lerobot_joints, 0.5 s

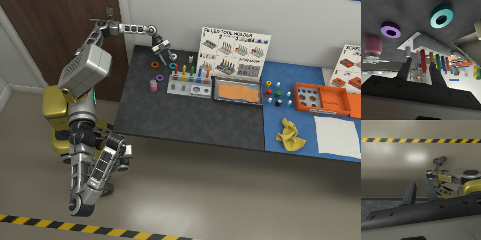R joints 115 95 -75 141 121 -115 -33, 208 -326 182, 0 0 -100, -100 7 0, 25. L joints 86 68 -86 81 -49 57 101, 545 307 115, 39 -67 -63, 92 30 25, 45. Torso joints 305. Base. Camera 317 -815 1387, 15 48 -87, 98 -20 6
{"right_j1.pos": 114.6, "right_j2.pos": 95.4, "right_j3.pos": -75.3, "right_j4.pos": 141.5, "right_j5.pos": 121.3, "right_j6.pos": -115.0, "right_j7.pos": -33.2, "right_grip.pos": 22, "left_j1.pos": 85.7, "left_j2.pos": 68.2, "left_j3.pos": -86.5, "left_j4.pos": 81.0, "left_j5.pos": -48.8, "left_j6.pos": 57.4, "left_j7.pos": 100.7, "left_grip.pos": 41, "t1.pos": 304.5, "forward.pos": 0.0, "left.pos": 0.0, "turn_left.pos": 0.0}

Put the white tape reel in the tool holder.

{"right_j1.pos": 114.6, "right_j2.pos": 95.4, "right_j3.pos": -75.4, "right_j4.pos": 141.4, "right_j5.pos": 121.3, "right_j6.pos": -115.0, "right_j7.pos": -33.2, "right_grip.pos": 22, "left_j1.pos": 91.1, "left_j2.pos": 66.4, "left_j3.pos": -86.6, "left_j4.pos": 78.6, "left_j5.pos": -58.7, "left_j6.pos": 69.2, "left_j7.pos": 90.1, "left_grip.pos": 60, "t1.pos": 304.5, "forward.pos": -0.1, "left.pos": 0.0, "turn_left.pos": 0.0}
